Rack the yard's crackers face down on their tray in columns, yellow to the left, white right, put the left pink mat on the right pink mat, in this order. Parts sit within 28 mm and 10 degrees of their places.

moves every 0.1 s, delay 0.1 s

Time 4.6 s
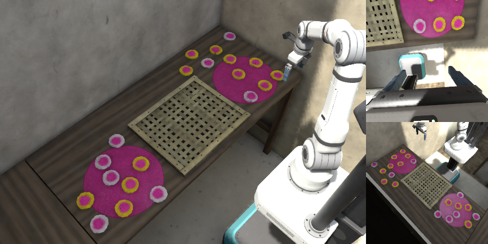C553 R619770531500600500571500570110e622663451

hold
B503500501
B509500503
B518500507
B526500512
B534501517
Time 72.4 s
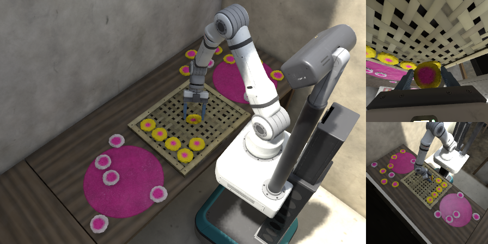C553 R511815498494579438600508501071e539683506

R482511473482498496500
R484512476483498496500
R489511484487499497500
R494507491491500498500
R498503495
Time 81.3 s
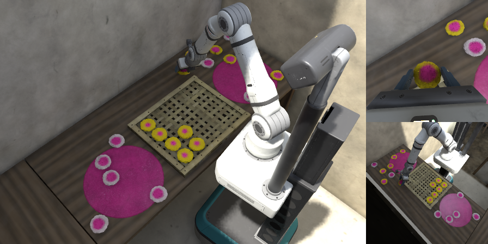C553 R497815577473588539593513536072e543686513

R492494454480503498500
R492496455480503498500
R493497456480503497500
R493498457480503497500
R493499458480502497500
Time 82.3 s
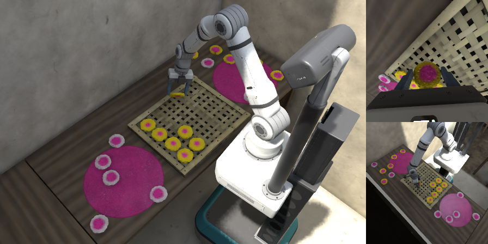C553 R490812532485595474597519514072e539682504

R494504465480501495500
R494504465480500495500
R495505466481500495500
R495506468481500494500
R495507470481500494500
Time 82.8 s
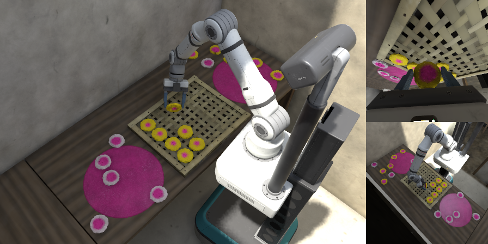C553 R487814515493583445599514507072e531690508

R495509472481500494500
R496511474481500493500
R497512477482501493500
R497511484486501495500
R499508490491500497500
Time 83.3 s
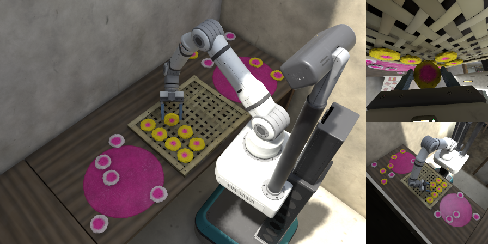C553 R485820499502558418600501504072e521704513

R500504495496500499500
hold
hold
R500506498
R500511497
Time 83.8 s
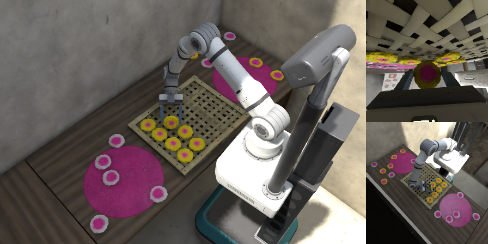C553 R485822497503553415600500504072e518709515

R500511502
R501508508
R501507511
R500507511
R500508508
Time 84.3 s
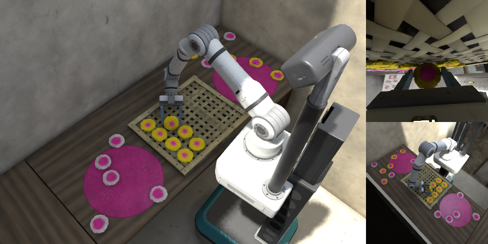C553 R485827500503553415600500504072e517714517

R500508504500500500509
hold
R500502500
hold
R500499500
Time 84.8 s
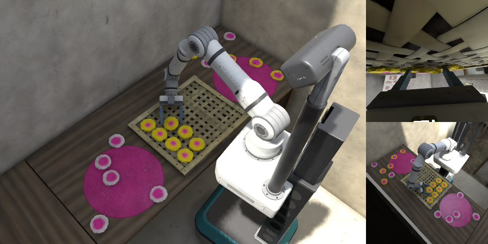C553 R485830502503553415600500504081e517717519

R501495500502500501500
R504491501504500501500
R512484507508500502500
R522480514511502503500
R533481521513504503500
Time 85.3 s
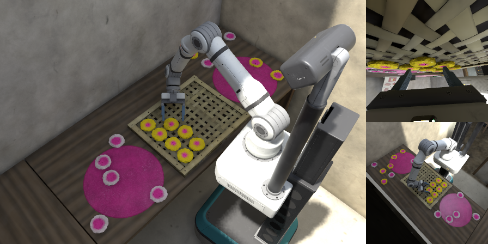C553 R488825504501560420600502504081e520711517

R542485526513506502509
R545490528513508501500
R546493528513508500500
R546495528513508500500
R546496529513508500500
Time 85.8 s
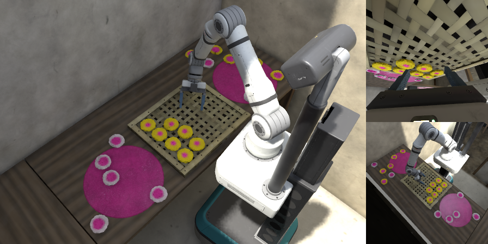C553 R510818518490577437599506492090e539692517

R546496529513507499500
R546497529514507499500
R546498529514507499500
R546499529514507498500
R546500530515506497500
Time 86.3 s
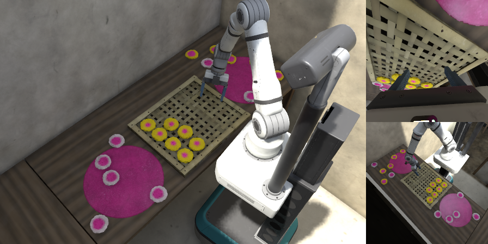C553 R535817534482590459597510480090e559682516

R546500530515506497500
R546500529514506497500
R546500530514505496500
R546501530514505495500
R546501530515505495500
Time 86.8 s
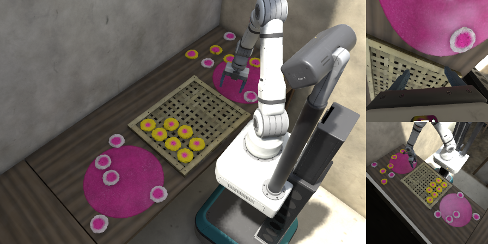C553 R559817550484598486595511472090e573677514

R547502530514504495500
R547502530514503494500
R546503530513503493500
R545503530513503493500
R546504531513502493500
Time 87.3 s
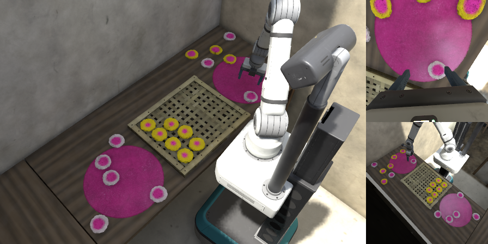C553 R581817564492599509594510469090e584677514

R546504531512502493500
R546505530512502493500
R546506530512501492500
R546508530512501492500
R545509529511500492500
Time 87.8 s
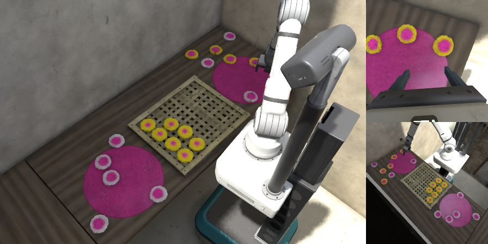C553 R607820582506594533594505468090e594681518

R542511526510500493500
R537510523509500493500
R525508516506500495500
R513504509503500497500
R506502503
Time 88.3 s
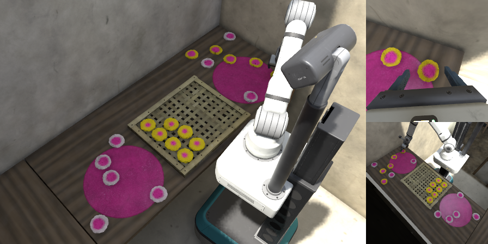C553 R625825593515587546595500468090e603689525

R502500501
hold
hold
hold
R500504501505500498500
R500509503509500496500
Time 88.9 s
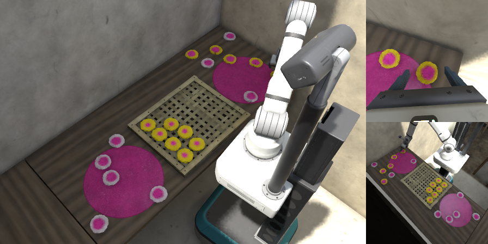C553 R626825594516586548595500468090e604690525

R500514503513500495500
R500515502515500495497
R500516501515500495500
R500516500512500496500
R499513500507499498500
